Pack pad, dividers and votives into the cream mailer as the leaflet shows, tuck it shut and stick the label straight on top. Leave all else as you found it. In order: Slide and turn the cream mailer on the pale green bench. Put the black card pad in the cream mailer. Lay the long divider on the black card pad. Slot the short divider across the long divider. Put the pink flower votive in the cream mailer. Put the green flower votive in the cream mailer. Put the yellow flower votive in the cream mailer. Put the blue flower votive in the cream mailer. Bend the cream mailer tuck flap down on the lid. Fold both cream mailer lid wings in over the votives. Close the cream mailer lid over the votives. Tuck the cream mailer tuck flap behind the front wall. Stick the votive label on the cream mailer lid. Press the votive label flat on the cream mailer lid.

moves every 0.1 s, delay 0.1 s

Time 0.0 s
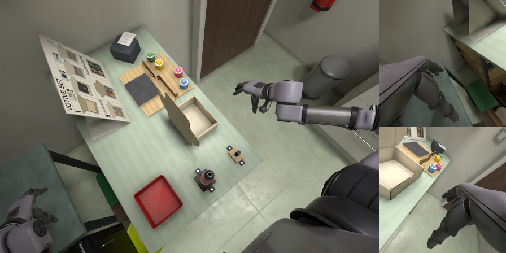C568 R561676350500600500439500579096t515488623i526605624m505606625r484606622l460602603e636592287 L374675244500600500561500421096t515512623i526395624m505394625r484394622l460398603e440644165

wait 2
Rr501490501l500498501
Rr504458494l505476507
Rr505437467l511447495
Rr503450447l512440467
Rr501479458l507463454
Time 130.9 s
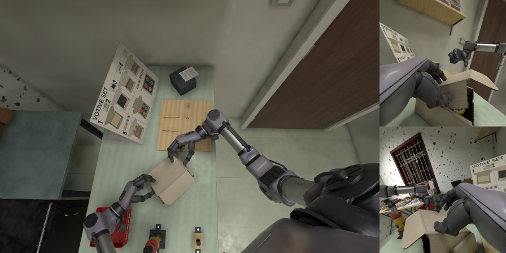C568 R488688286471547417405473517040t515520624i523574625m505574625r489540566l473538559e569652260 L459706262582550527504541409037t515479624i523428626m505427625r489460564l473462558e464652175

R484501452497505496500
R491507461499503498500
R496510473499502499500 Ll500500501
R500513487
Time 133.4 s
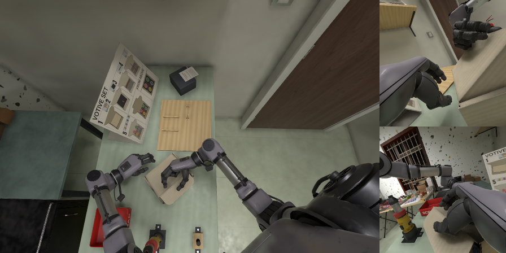C568 R482696262466550421407473523040t515520624i523575625m505574625r489540566l473538559e565652235 L453714288547584526443551436040t515481624i523426626m505425625r489460566l473462560e458647208

R500501499503500503500 L504516496
R500501500504500504500 L504511496
R500501500504500504500 L502505498
R500501500505500505500
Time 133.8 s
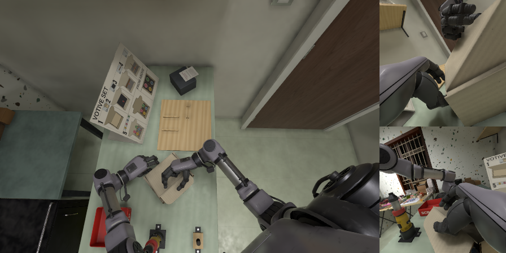C568 R482696262463553423408468522040t515519624i523575625m505574625r489540566l473538559e566652235 L455722287544586527439551439040t515481624i523426626m505425625r489460566l473462560e457645211

R500502500507500507500
R500503500511500509500t498500501
R499505501513500511500
R498506502512500511500
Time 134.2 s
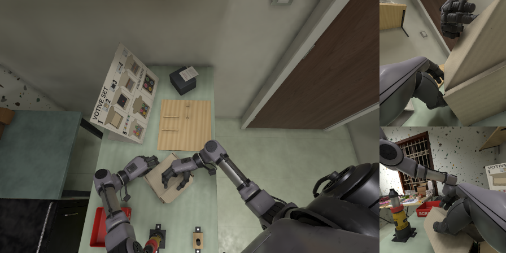C568 R482697262458557429411457518041t516519624i523575625m505574625r489540566l473538559e568652234 L455722286544586527439550439040t515481624i523426626m505425625r489460566l473462560e457645211

R496508504510500509500t497501500
R497510504509500508500
R498511502508500507500t495502499
R501512499508500508500t495503499 Li500500499
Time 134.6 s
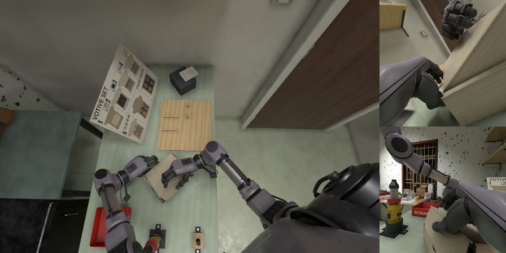C568 R481700263451560437417445511042t517518625i523575625m505574625r489540566l473538559e568652236 L455722287544586527439550439040t515481624i523426626m505425625r489460566l473462560e457645211

R502513497509500509500t494503499
R504513496511500509500t494502499
R504512495510500508500t493500499 Li500499500
R505509496506500503500
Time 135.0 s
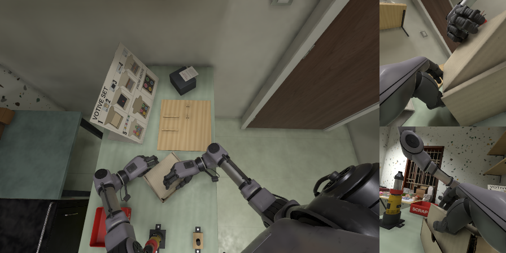C568 R482705262443562445425434503039t516521624i523575625m505574625r489540566l473538559e569652236 L455722287544586527439550439040t515481624i523426625m505425625r489460566l473462560e457645211

R504505498500500496500
R503502499494499489500t496498500
R503500500492499486500
R502500500494500490500
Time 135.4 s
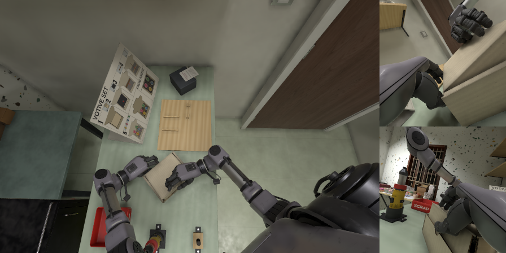C568 R484708261446564446423437502040t512520624i523575625m505575625r489540566l473538559e570652235 L455722287544586527439550439040t515481624i523426625m505425625r489460566l473462560e457645211

R501501499497500495500t503499500 Li500499501
R501501499t504499501m500496500
hold
Rm500495499
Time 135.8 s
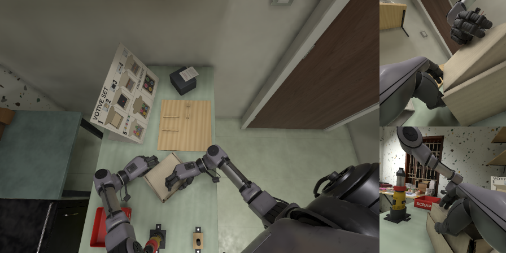C568 R485708261452566442417445505042t512519624i523575625m505577626r489540566l473538559e569652234 L455722287544586527439550439041t515481624i523425625m505425625r489460566l473462560e457645211

Rm500495499
hold
Rm500494499
Li500500499
L501501499
Rm500494498
hold
